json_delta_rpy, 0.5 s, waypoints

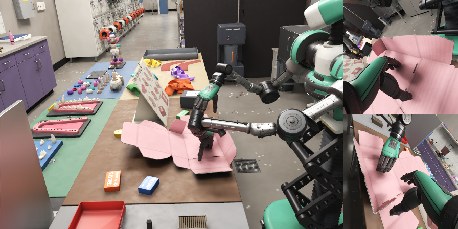R 544 -99 915, 11 -1 -99, 71 70 8, 95, tips 15 -8 124, 21 102 125, 4 102 125, -13 102 122, -28 100 104. L 574 83 816, 12 -7 -99, 47 88 0, 92, tips 16 5 124, 21 -101 125, 4 -102 125, -13 -102 122, -28 -101 104. Base. Camera 663 1177 1476, 4 -92 -40, -100 -2 -5

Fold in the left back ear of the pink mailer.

{"right": {"position": {"x": 19.5, "y": 3.4, "z": 6.7}, "rotation": {"roll": -3.0, "pitch": -1.4, "yaw": 21.8}, "thumb": {"thumb_x": 0.1, "thumb_y": 0.0, "thumb_z": 0.0}, "index": {"index_x": 0.0, "index_y": 0.0, "index_z": 0.3}, "middle": {"middle_x": 0.0, "middle_y": 0.1, "middle_z": 0.0}, "ring": {"ring_x": 0.1, "ring_y": -0.3, "ring_z": -0.5}, "little": {"little_x": -0.3, "little_y": 1.5, "little_z": -0.9}}, "left": {"position": {"x": 0.3, "y": 0.4, "z": -7.1}, "rotation": {"roll": 0.7, "pitch": 0.1, "yaw": 0.2}, "grip": 0.93, "thumb": {"thumb_x": 1.0, "thumb_y": -0.4, "thumb_z": 0.1}, "index": {"index_x": 1.0, "index_y": 1.9, "index_z": 0.9}, "middle": {"middle_x": -0.7, "middle_y": 0.9, "middle_z": 0.9}, "ring": {"ring_x": 0.0, "ring_y": 0.7, "ring_z": 0.1}, "little": {"little_x": 0.1, "little_y": -0.1, "little_z": 0.0}}, "base": {"forward": 0.0, "left": 0.1, "turn_left": 0.0}}
